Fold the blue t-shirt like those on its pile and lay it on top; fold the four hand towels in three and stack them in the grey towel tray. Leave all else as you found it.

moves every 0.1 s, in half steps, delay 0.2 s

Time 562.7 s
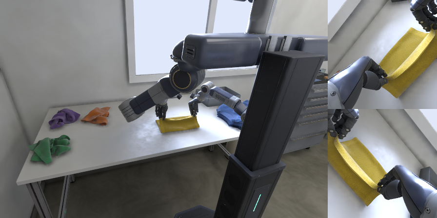C527 R555650529510598485447518583000t516538624i521551626m503548625r487547622l473549609e622613466 L503650515501598483503483402000t515464625i521449626m502450624r488453622l472451609e466589428

R491526534494500498500 L491526534494500500500
R492530530496500498500 L490528530
R492532526498500498500 L492530528496500500500
R492532522498500498500 L494532522496500500500e521492536
R496528518498500498500 L496526516
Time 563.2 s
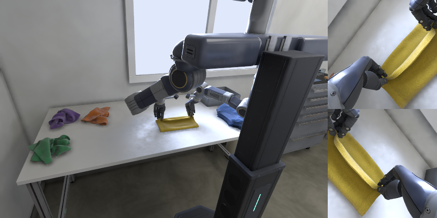C527 R552658539513597480448524582000t516538624i521551626m503548625r487547622l473549609e619608476 L500658524501597476502476403000t515464625i521449626m502450624r488453622l472451609e471587439

R498520512 L496520510498500500500
R500510504500500500500 L498510504
L500502500
R500498498
hold
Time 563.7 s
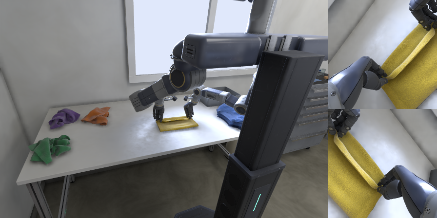C527 R551663542514597479448525582000t516538624i521551626m503548625r487547622l473549609e617606479 L499663527501597475502475403000t515464625i521449626m502450624r488453622l472451609e474587443

hold
hold
R500498506 L500498504
R498496512 L498496512
R496496514 L496496514
R496496512 L496496514
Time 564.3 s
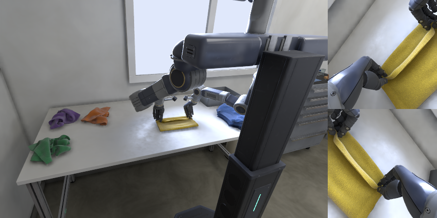C527 R551662543514597479448525582000t516538624i521551626m503548625r487547622l473549609e616605480 L498663529501597475502475403000t515464625i521449626m502450624r488453622l472451609e474586444

R496496512 L496496514
R496496512 L498496512
L498496506
hold
hold
